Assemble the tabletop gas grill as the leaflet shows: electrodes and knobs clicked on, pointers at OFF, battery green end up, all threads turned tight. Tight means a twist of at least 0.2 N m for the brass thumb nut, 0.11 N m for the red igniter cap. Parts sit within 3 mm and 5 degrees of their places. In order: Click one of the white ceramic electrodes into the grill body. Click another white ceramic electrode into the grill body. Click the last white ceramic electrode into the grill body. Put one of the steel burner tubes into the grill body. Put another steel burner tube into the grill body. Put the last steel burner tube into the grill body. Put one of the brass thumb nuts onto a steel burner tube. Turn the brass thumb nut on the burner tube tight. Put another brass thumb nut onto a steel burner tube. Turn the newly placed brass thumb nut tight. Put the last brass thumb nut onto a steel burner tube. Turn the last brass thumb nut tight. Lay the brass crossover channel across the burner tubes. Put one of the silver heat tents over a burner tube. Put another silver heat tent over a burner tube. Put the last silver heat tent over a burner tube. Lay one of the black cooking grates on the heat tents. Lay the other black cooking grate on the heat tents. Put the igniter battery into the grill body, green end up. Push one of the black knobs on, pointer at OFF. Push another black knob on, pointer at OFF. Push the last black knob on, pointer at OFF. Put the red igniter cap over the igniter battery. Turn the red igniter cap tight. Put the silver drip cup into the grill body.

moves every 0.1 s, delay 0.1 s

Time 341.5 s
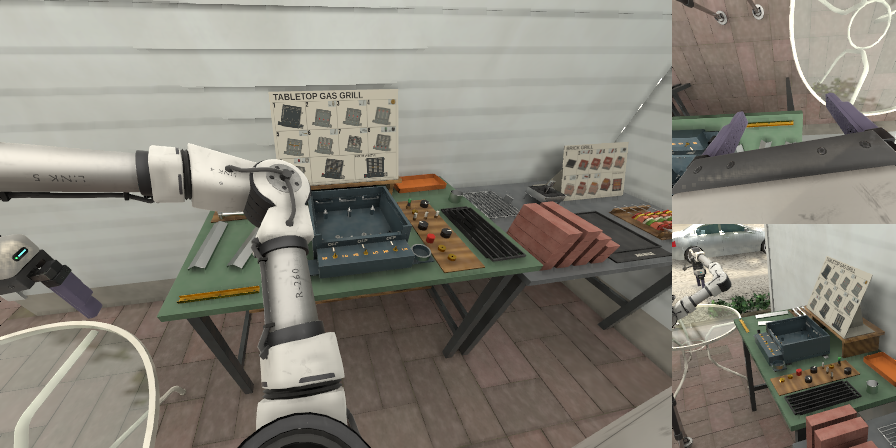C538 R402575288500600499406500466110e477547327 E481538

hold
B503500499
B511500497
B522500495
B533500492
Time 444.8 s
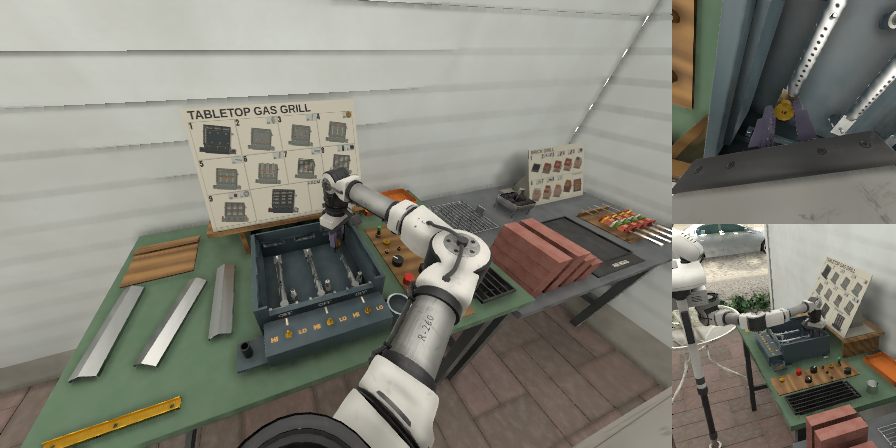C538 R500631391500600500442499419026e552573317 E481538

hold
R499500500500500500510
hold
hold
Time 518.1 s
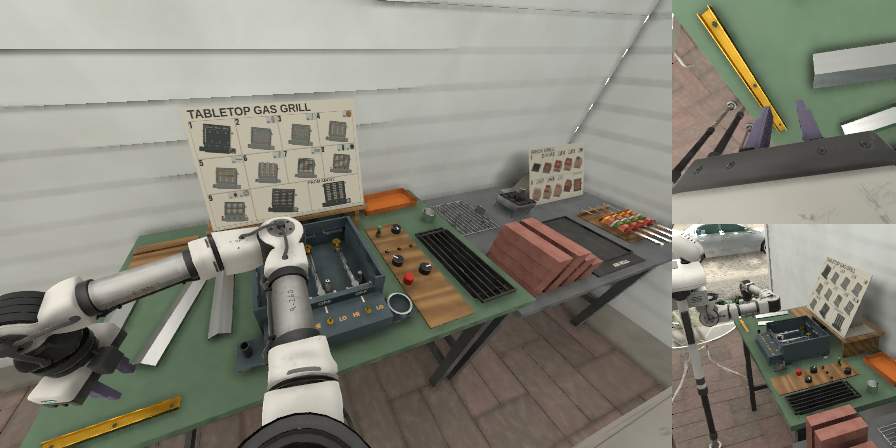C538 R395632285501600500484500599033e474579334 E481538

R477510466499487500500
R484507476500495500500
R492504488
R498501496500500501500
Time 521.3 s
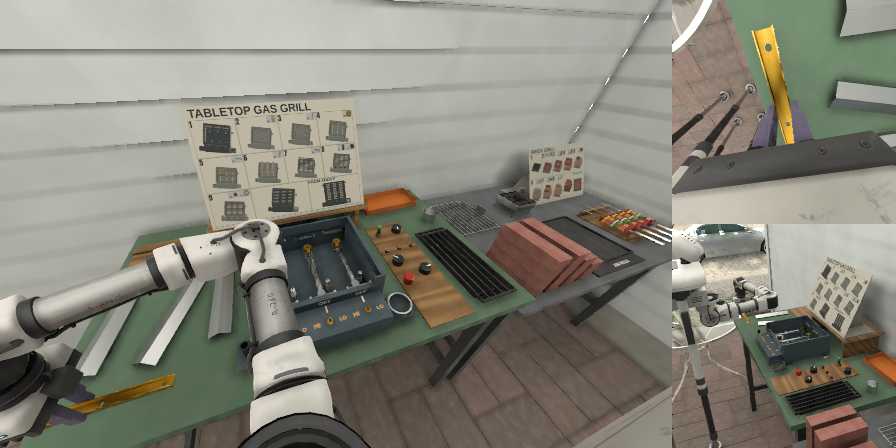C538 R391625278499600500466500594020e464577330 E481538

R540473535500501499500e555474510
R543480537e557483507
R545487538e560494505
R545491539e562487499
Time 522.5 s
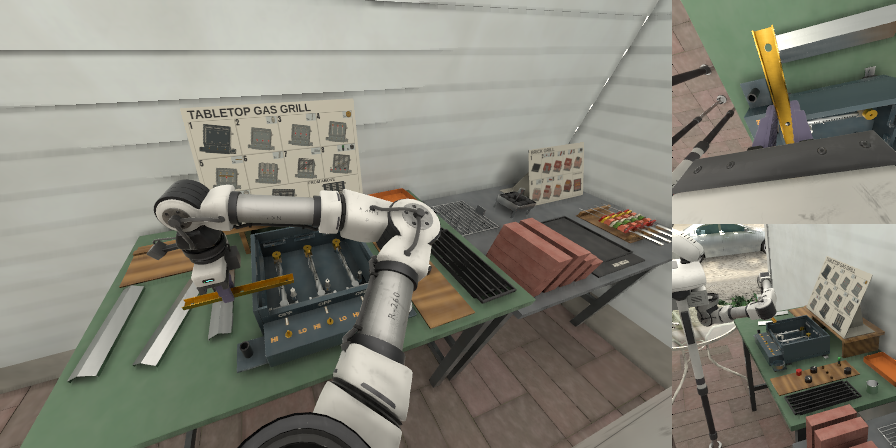C538 R445608325500600500467500594020e534565327 E481538

R545499539e534499478
R545504539e528509482
R544512538
R542519535
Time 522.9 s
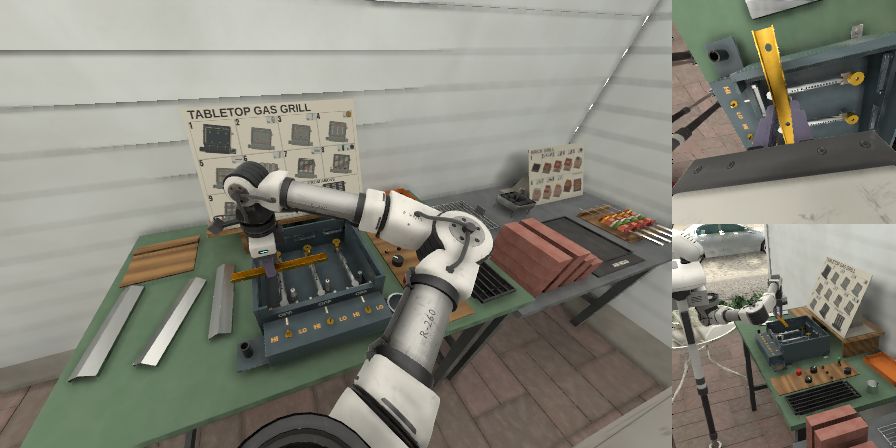C538 R463607342499600500467500594020e549564317 E481538

R533528528
R523533520
R512532511
R505524505
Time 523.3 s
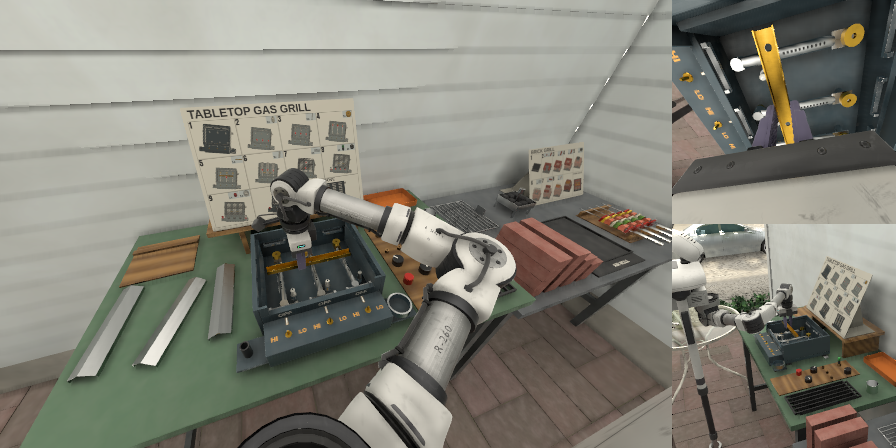C538 R477618355499600499467500594020e557572313 E481538

R501513501
hold
hold
hold
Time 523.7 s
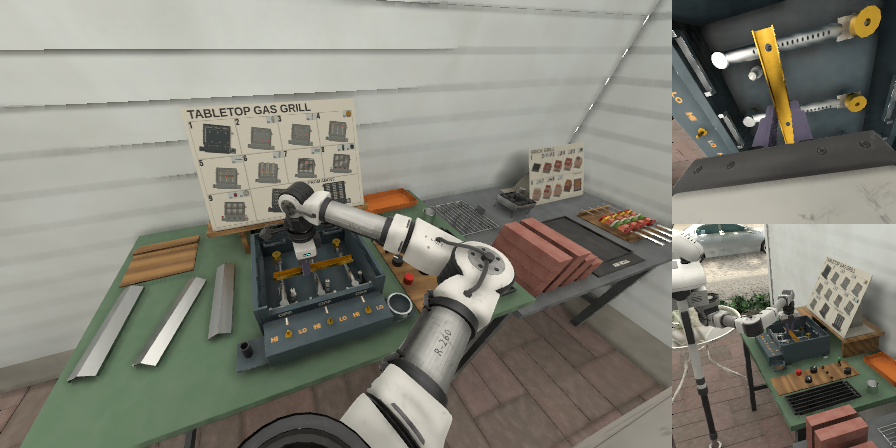C538 R479625356499600500467500594020e558575312 E481538

hold
R500504500500500499500
R500509500
R500511500
R500510499
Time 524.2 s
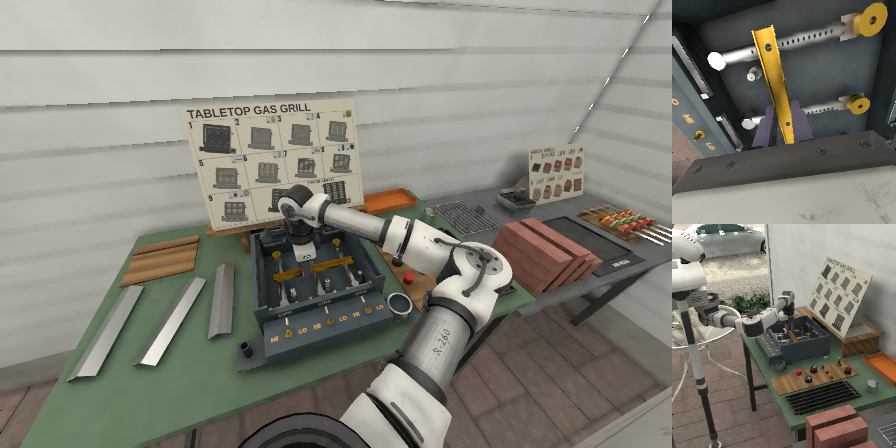C538 R479627356500600500467500594020e558576312 E481538

R500509499
R500508500
hold
R500501500
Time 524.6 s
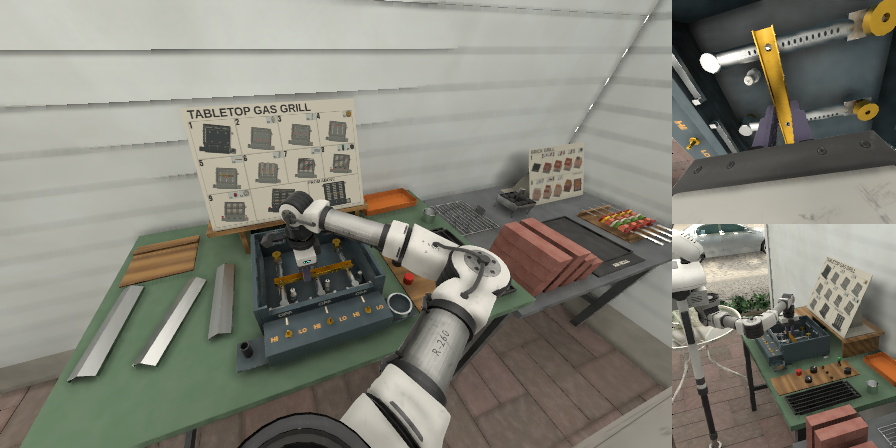C538 R479631356500600500467500594020e558578312 E481538

hold
hold
R500501500500500499511
hold
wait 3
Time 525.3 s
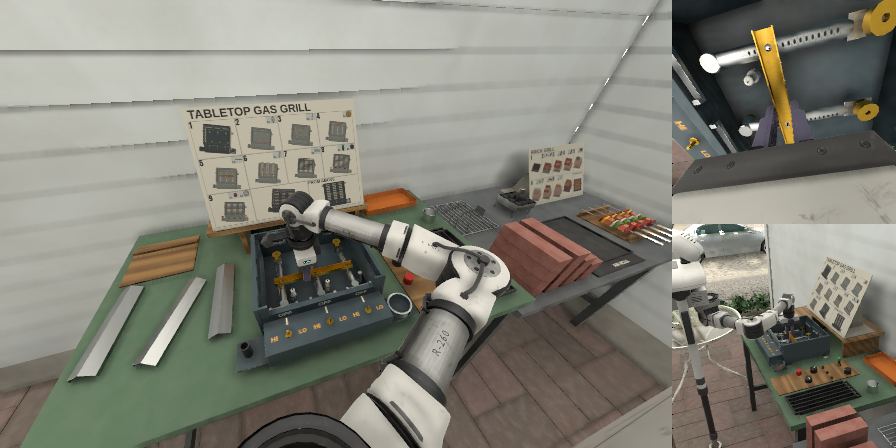C538 R479631356500600500467500594022e558578312 E481538

hold
hold
hold
R500491500
R498482499500499500500
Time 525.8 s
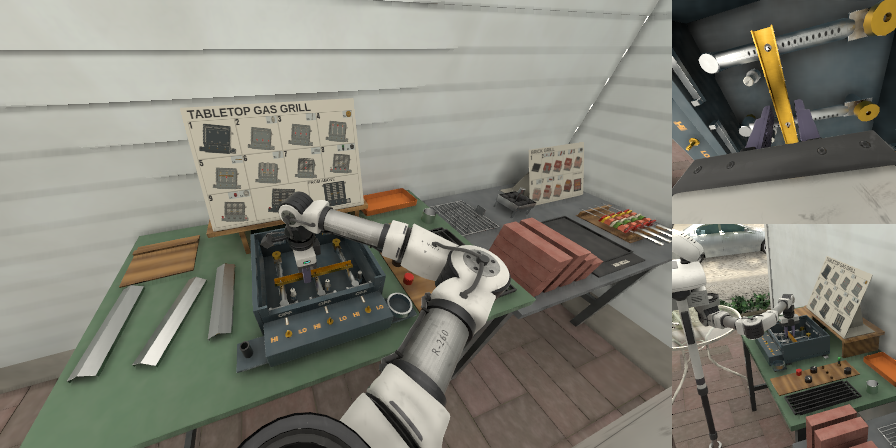C538 R479631356501600500467500594031e558578313 E481538

R490473497500496500500
R478470494500492500500
R464471491500482500500
R454475488499471500540
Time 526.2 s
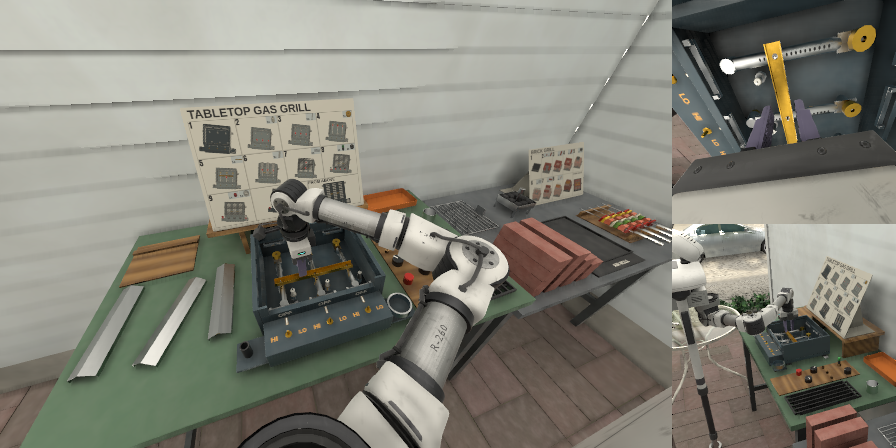C538 R474621354501600500462500592031e555572315 E481538

R448480486499465500500
R446484485500462500500
R445488485500461501500
R445493485500461500500e455486519
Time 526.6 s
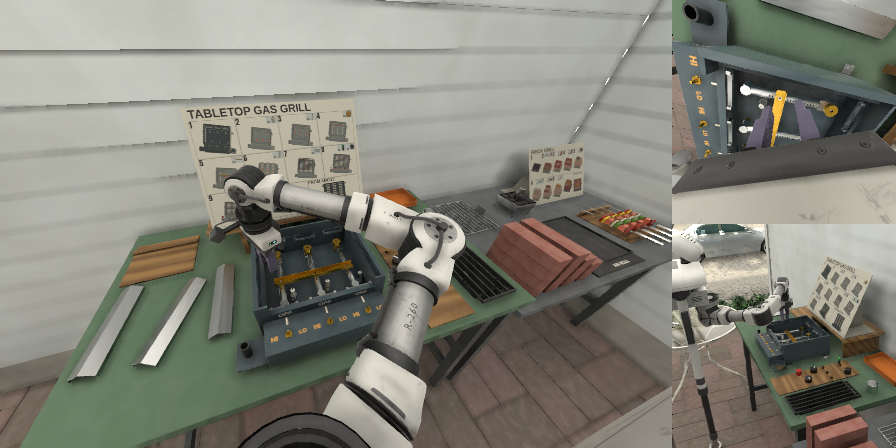C538 R454612348501600500424501565037e539568324 E481538

R445502485500461500500e453489517
R447510485500462500500
R455524487500463501500
R464535490500465501500
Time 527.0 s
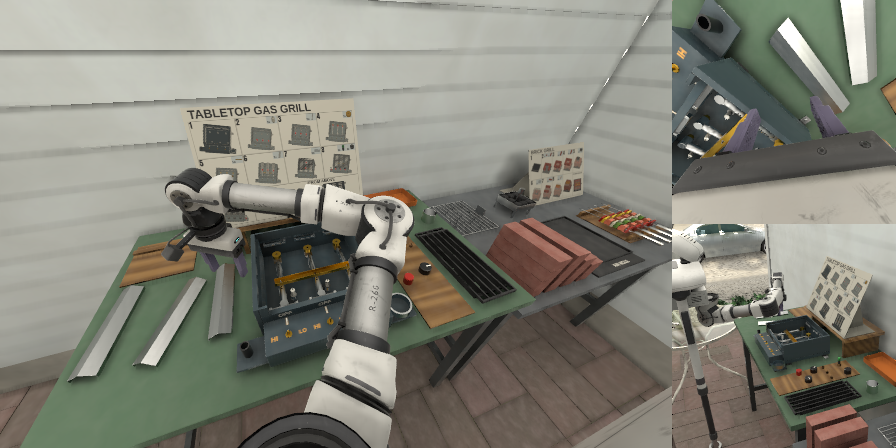C538 R431612342501600500401501513071e520565332 E481538

R476542494500472501500
R486542496500479500500
R494535498500488500500
R498525499500495500500
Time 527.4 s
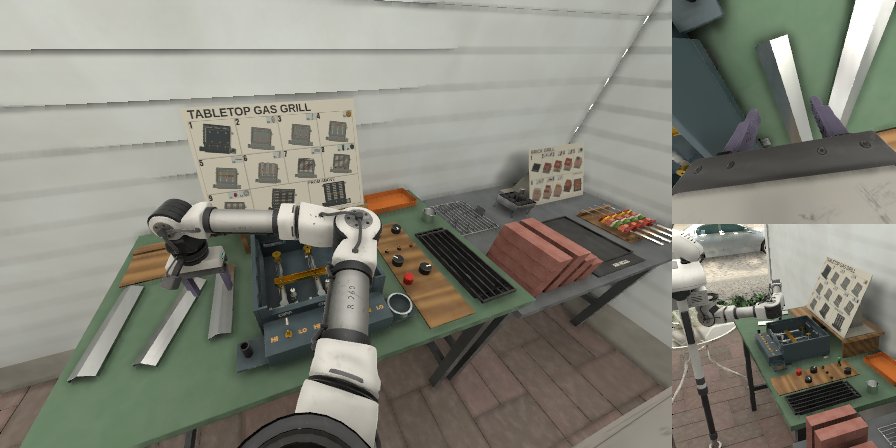C538 R420628338500600500404500472071e510575335 E481538

R500513500
hold
hold
hold
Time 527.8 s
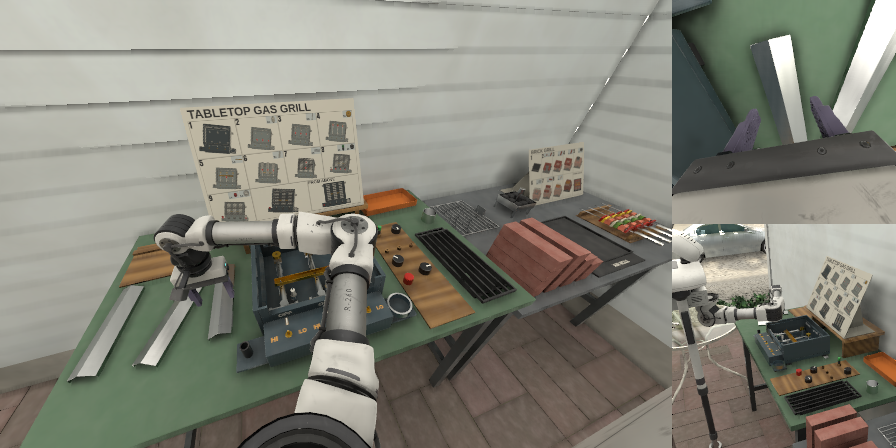C538 R419635338500600500405500467071e510578335 E481538

hold
R500507501
R500515502
R500521502500500501500
R500524502
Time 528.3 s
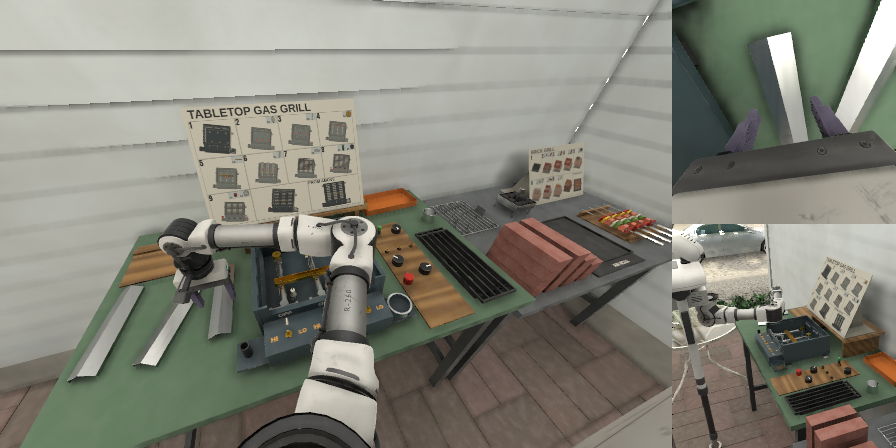C538 R419639339500600500405500468071e510579336 E481538

R500523501
R500518500
R500510500
hold
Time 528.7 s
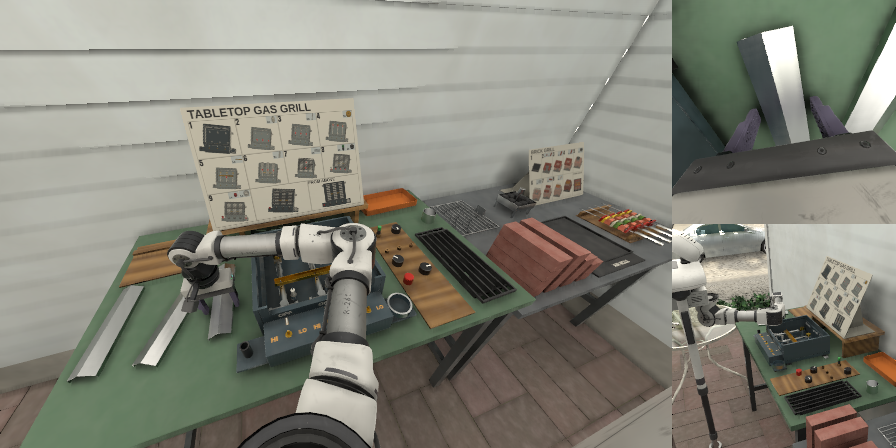C538 R419648339500600500405500468071e510584335 E481538

hold
R500500500500500500460
R500500500500500500460
R500500500500500500460
R500500500500500500460
R500500500500500500460
